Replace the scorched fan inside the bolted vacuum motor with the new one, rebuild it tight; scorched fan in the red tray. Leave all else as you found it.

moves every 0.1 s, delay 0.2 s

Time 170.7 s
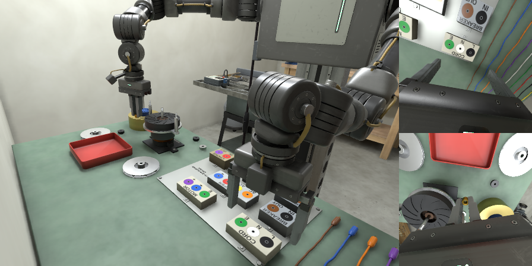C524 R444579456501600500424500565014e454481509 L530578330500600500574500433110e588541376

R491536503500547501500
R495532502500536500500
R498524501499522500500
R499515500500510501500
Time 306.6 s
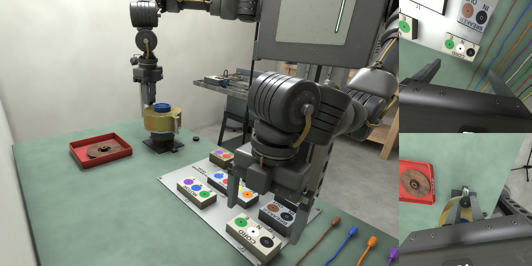C524 R456566464500600500567500575023e455473520 L530578330500600500574500433110e588542376

R500500500499560500500
R500500500500560500500
R500500500500560500500e500503501
R500500500500560500500
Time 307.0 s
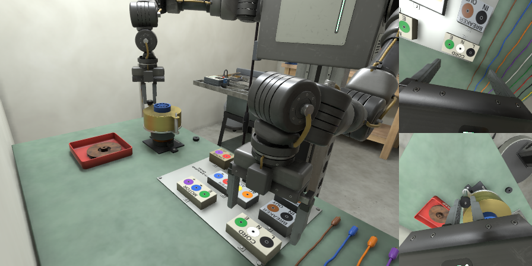C524 R456566464500600500600500496023e455475520 L530578330500600500574500433110e588542376

R500500500500557500500
R500500500500552500500e500501501
R500500500500537500500
R500500500500518500500
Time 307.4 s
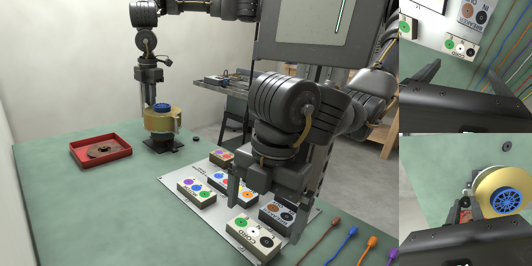C524 R457566464500600500563500423023e455476521 L530578330500600500574500433110e588542376

hold
hold
R500500500500500500511
hold
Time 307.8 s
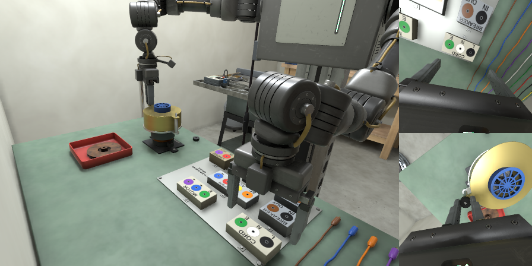C524 R457566464500600500542500409023e455476521 L530578330500600500574500433110e588542376

hold
hold
R501500500500497500500
R501500500500482500500
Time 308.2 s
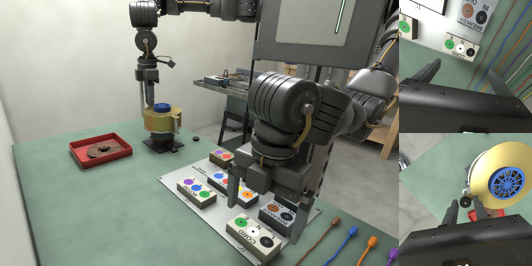C524 R456566464500600500542500409034e455476521 L529578330500600500574500433110e588542376

R501500500500466500500
R500500500500454500500e499496501
R500500500500448500500
R500499500500445501500
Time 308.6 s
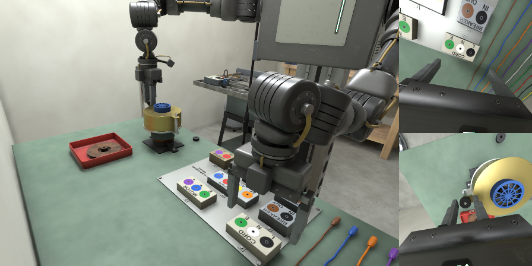C524 R457566465500600500577500436034e455475521 L530578330500600500574500433110e588542376

R500500500500445500500
R500499499500445500500e500494498
R500500499500444500500
R500499500500444500500
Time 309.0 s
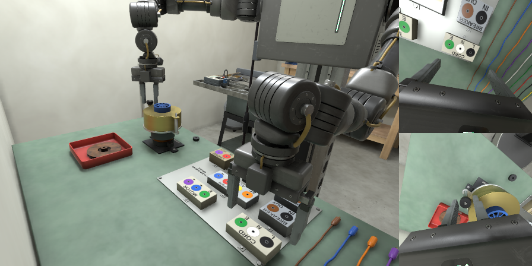C524 R456566464500600500599500511034e455474520 L530578330500600500574500433110e588542376

R501500500500444500500
R500499500500444500500
R500500500500444500500e500495498
R500500500500444500500
